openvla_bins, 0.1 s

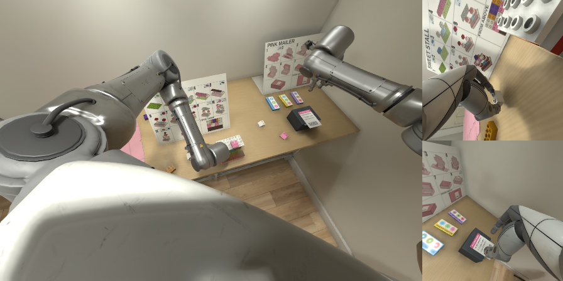R 472 -241 646, 0 48 88, 95 -28 15, 21, tips 14 25 134, 17 77 136, 7 47 80, -11 43 71. L -107 73 738, -53 55 64, 32 83 -46, 14, tips 15 -29 133, 18 -70 136, 7 -49 67, -11 -47 60. Base. Head 24 61. Camera 721, 0 -48 -88

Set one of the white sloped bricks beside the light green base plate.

128 128 128 128 128 128 52 128 128 128 128 128 128 128 128 128 128 128 128 129 129 131 128 128 128 1 128 128 128 128 128 128 128 128 128 128 128 128 128 128 128 128 128
